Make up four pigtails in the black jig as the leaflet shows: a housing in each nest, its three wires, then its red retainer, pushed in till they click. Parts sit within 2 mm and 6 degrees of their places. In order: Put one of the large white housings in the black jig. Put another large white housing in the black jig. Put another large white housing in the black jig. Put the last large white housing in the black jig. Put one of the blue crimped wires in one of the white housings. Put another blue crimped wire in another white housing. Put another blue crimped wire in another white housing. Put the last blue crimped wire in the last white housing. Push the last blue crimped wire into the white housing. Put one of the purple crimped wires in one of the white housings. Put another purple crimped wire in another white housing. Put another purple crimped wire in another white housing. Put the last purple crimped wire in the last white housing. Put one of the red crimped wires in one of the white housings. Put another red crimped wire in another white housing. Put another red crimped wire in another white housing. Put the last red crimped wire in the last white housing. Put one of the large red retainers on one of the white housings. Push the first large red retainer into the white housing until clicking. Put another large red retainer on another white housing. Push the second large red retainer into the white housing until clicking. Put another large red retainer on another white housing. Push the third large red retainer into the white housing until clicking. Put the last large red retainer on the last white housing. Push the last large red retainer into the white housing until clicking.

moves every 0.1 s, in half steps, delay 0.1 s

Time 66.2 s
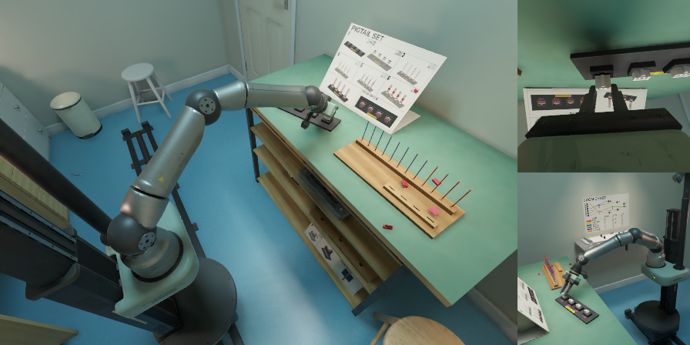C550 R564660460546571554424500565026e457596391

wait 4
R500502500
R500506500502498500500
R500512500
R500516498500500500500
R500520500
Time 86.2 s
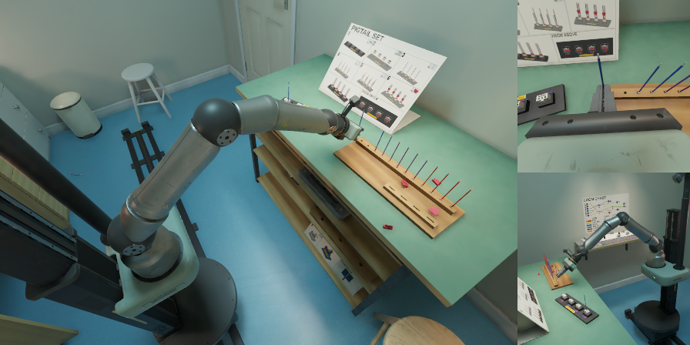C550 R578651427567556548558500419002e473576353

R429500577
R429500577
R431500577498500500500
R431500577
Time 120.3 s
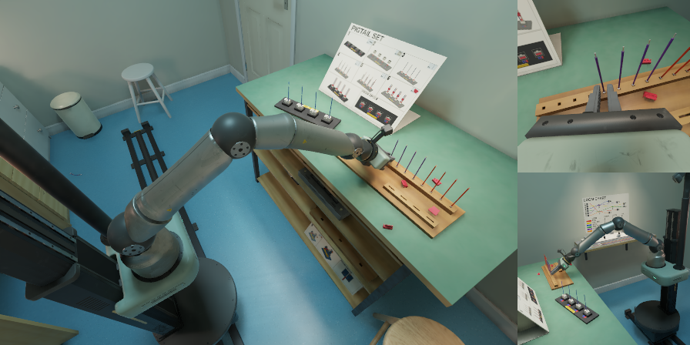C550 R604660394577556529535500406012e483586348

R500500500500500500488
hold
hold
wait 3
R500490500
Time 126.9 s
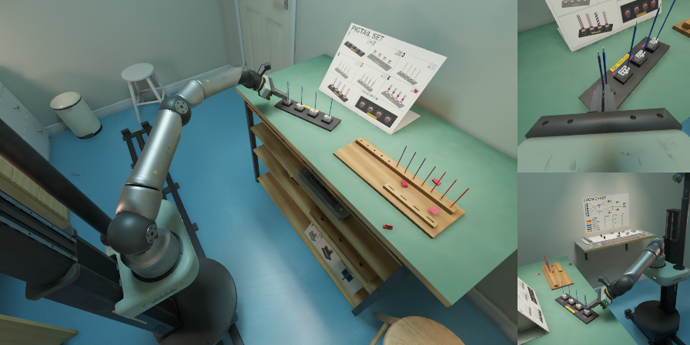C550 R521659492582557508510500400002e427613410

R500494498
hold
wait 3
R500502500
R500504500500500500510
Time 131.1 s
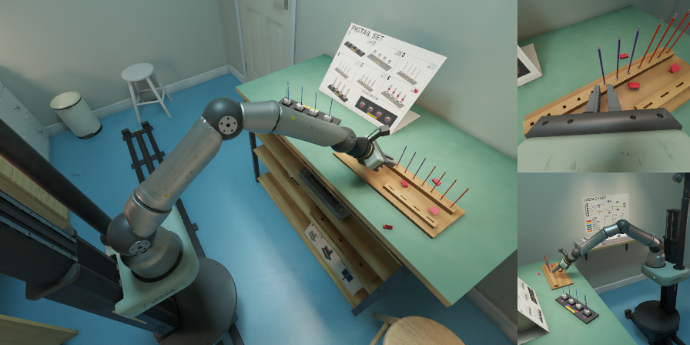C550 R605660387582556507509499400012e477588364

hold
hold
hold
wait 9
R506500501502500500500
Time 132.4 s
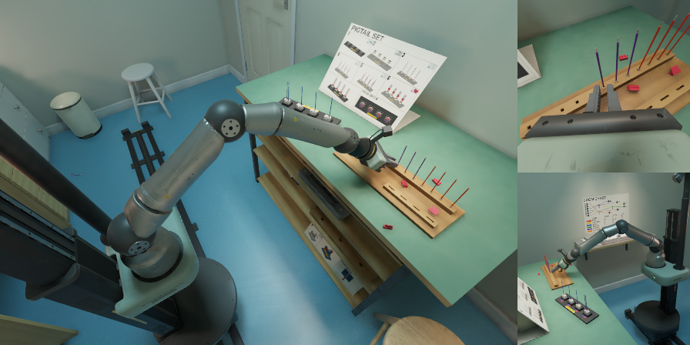C550 R605659388582556508509499400012e477588364

R513502501
R515504501
R511502502
R506500499
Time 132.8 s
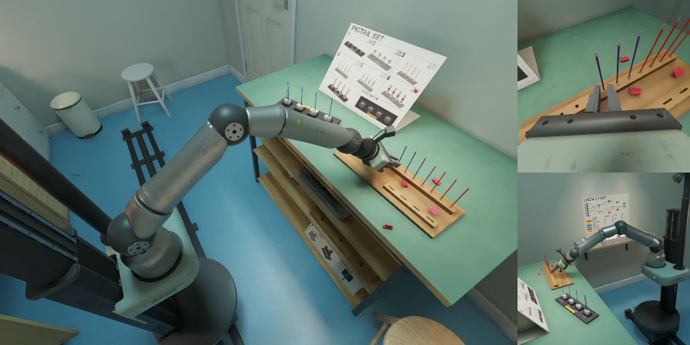C550 R608660388583556508509500400012e479590363

R502500500
hold
R500500502500500500488
R500500500
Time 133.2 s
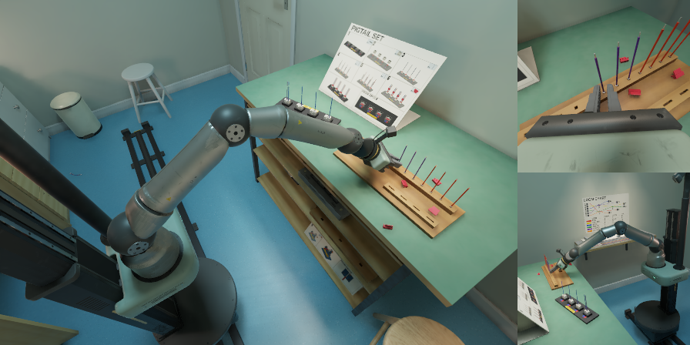C550 R608660388583556508509500400011e480590363

hold
hold
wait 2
R498490500
R498478500
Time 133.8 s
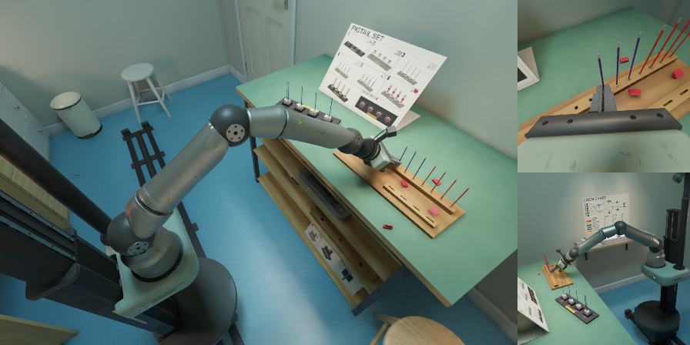C550 R608659388583556508509500400002e480590362

R500472500
R498474500
R484474504
R466474512
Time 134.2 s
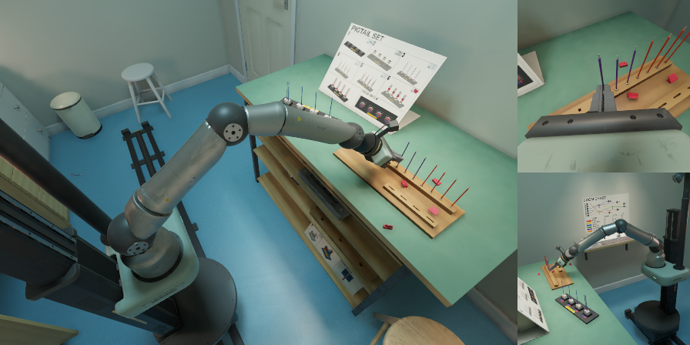C550 R607653388583556508509500400002e478586361

R440482526500502500500
R420494538
R412498545
R409500543500504500500
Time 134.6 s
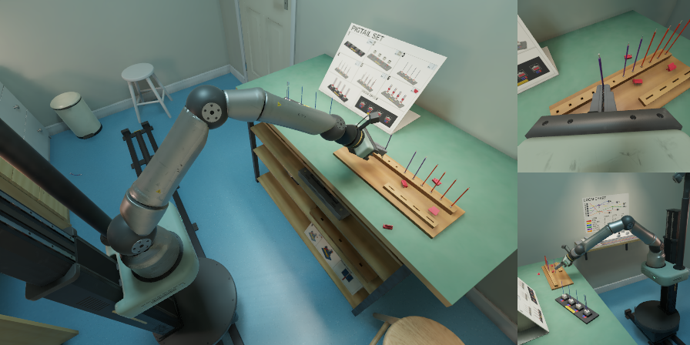C550 R591651396583556508509500400002e463579371

R408502545
R408500545
R410500547498502502500
R413500552e423492532
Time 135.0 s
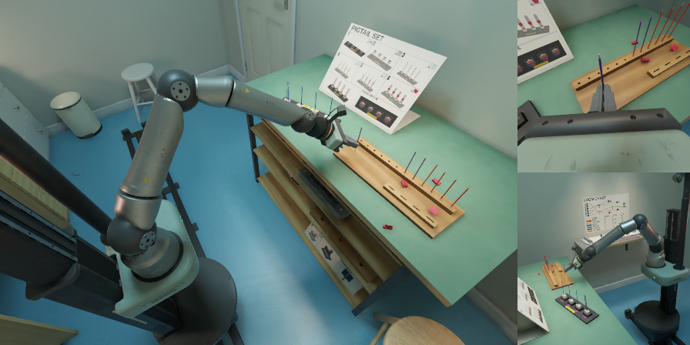C550 R571651406583556506507501400002e444576383

R420502563500504500500e431500530
R428502572500504500500e441506530
R433502577
R436500578498502500500
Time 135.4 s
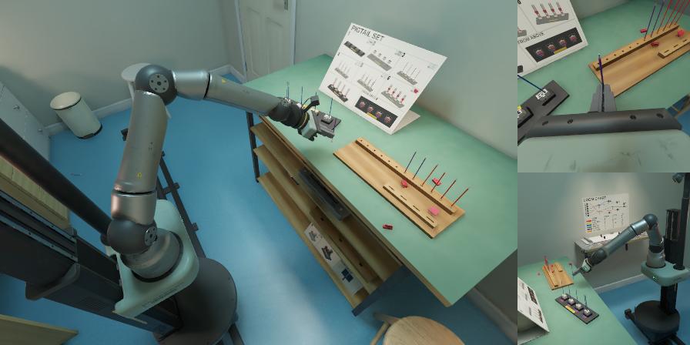C550 R554651421582556505505501400002e430577389

R436500580
R436500582500502502500
R446502586
R457502592500502500500
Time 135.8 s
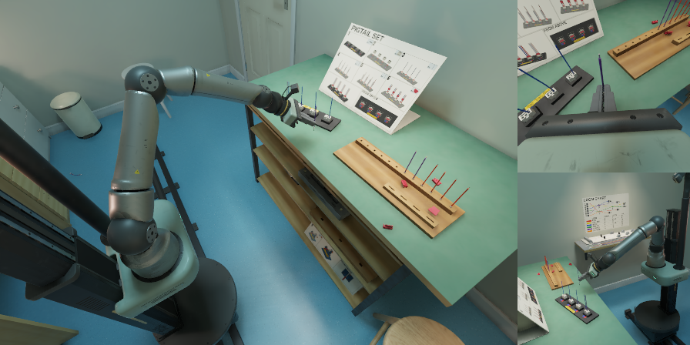C550 R541651439582557503504500400002e422580394

R468500595500502500500
R475500598
R481502599500502500500
R482500600
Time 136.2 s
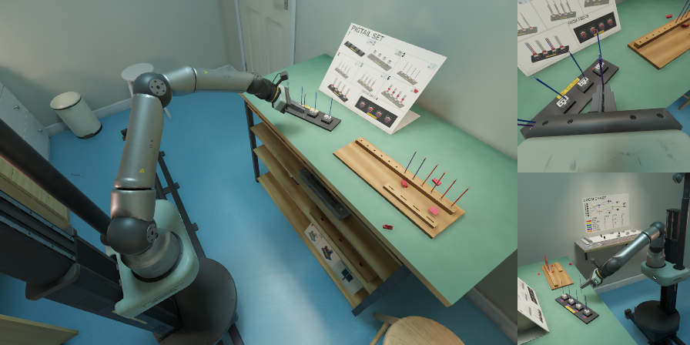C550 R535651461582557501502500400002e424590400

R481500597
R485500589500500500500
R502506563
R517512531
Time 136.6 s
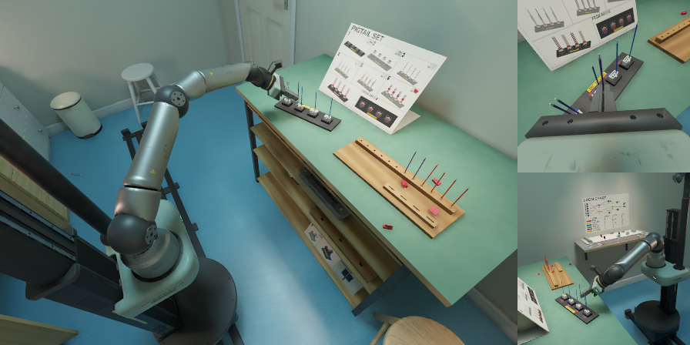C550 R532652479582558500501499400002e432604406

R515506513502500500500
hold
hold
hold
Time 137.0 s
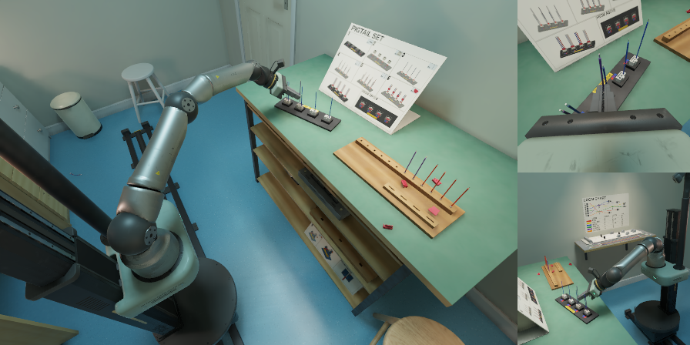C550 R534653481582557501501500400002e435607407

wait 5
R502502500500500502500
R502504500501500504500
R502508500
R500508500
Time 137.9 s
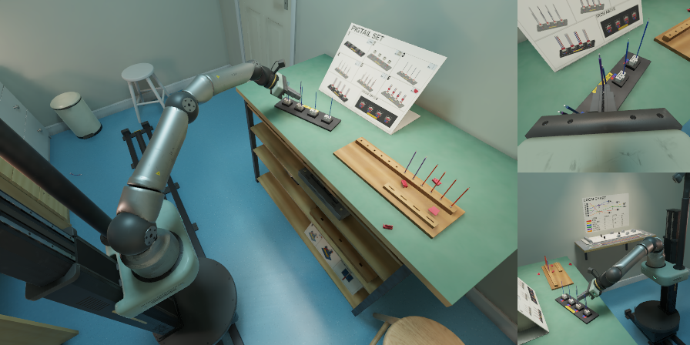C550 R535653480581559501501501400002e436607406

R500510500
R500510500
hold
hold
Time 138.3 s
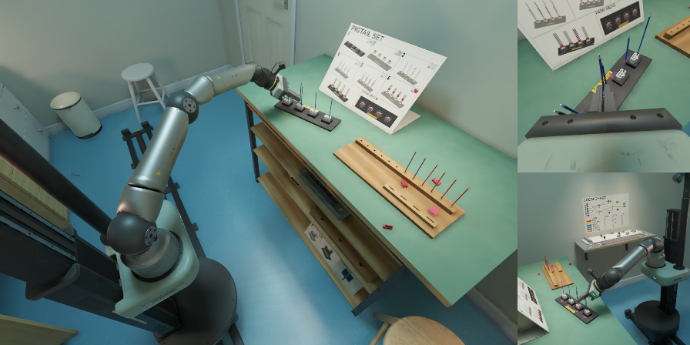C550 R535655480581559501501501400002e435608407

hold
R500510500502500500500
R500520500
R500524500
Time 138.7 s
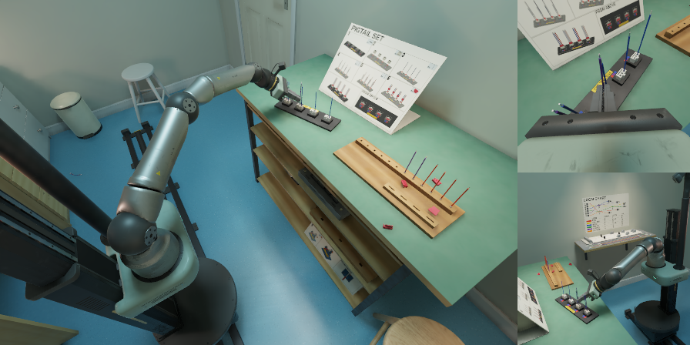C550 R535657480581559501501501400002e435608407

R500522500
R500522500
R500528500
R500520500
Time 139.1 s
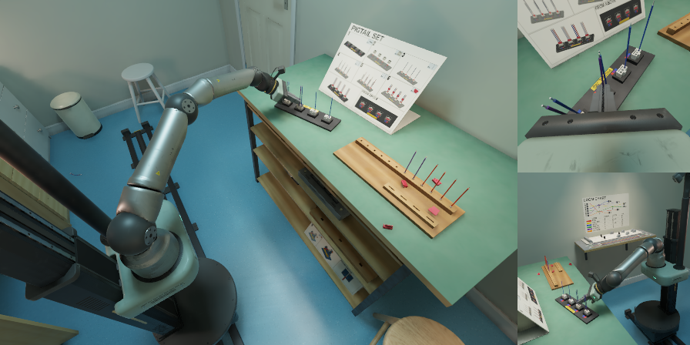C550 R535659480582557502501502400002e434609408

R500510500499500506500
R500502500
R500496500
R500494500
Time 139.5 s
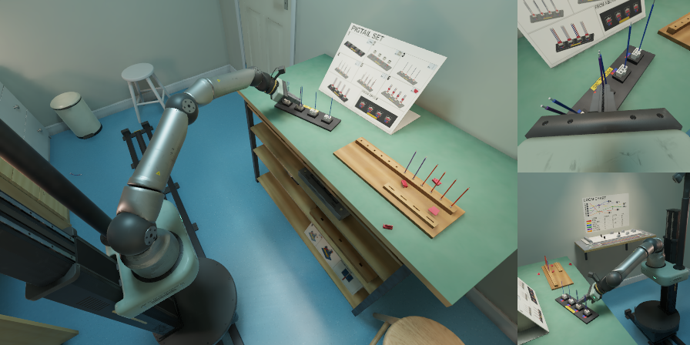C550 R535659480581558502501502400002e435609407

hold
hold
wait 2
R500502500
R500506500500500500510
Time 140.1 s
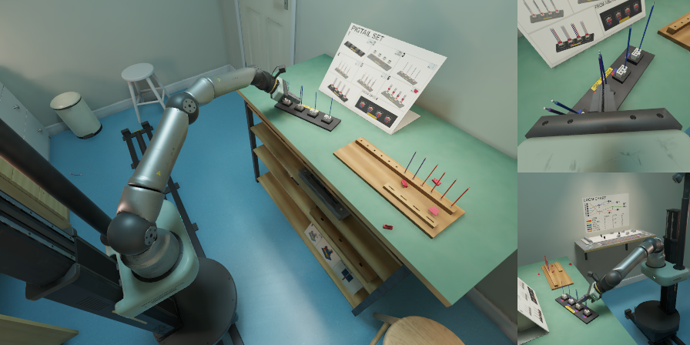C550 R535658480581559502501502400002e435609407

hold
hold
hold
hold
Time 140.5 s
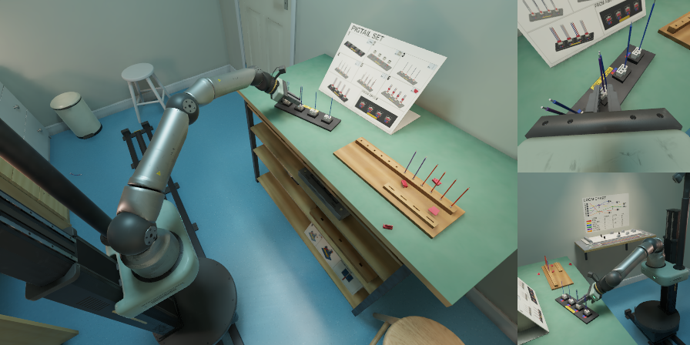C550 R535659480581559502501502400012e435609407

hold
R483494489
R472490474
R485492442
R511500411
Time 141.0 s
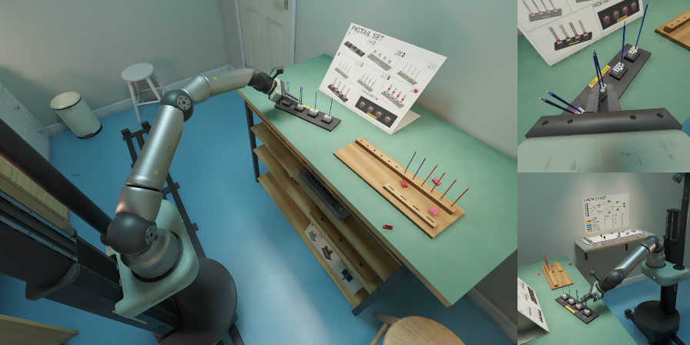C550 R531658476581559502501502400012e428600405

R522500397500502498500
R522502397
R522502397
R524500396
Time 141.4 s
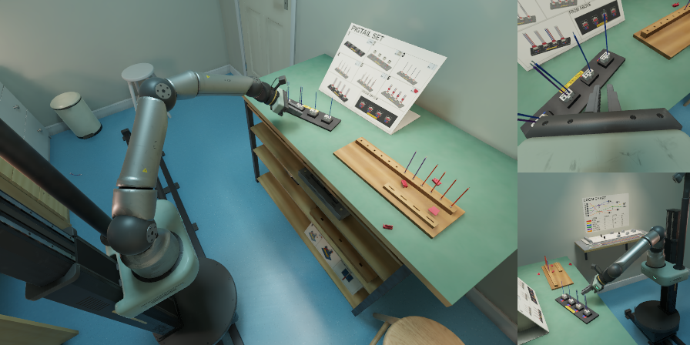C550 R535658454581558502501502400012e422588400

R531502401
R542502404498500498500
R553502408
R561502415
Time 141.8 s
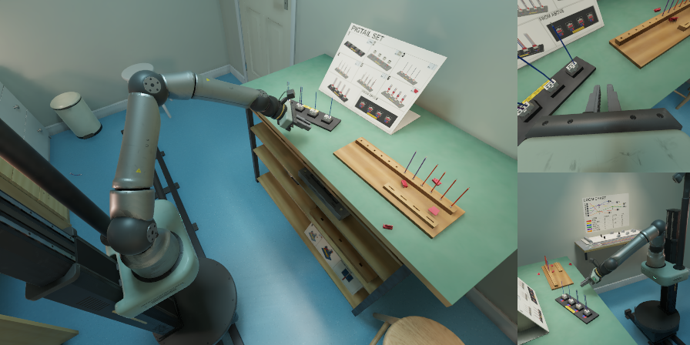C550 R543658432582557501501501400012e423583396

R567502417
R566502420
R565502418
R568500421500500498500
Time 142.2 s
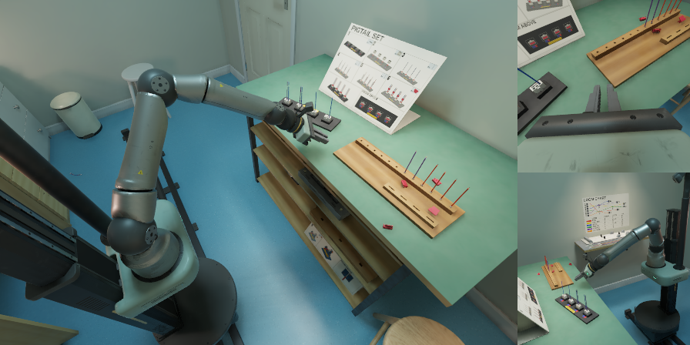C550 R558659414582558501501501400012e435581392

R578500429
R587502439
R591502447
R591500451
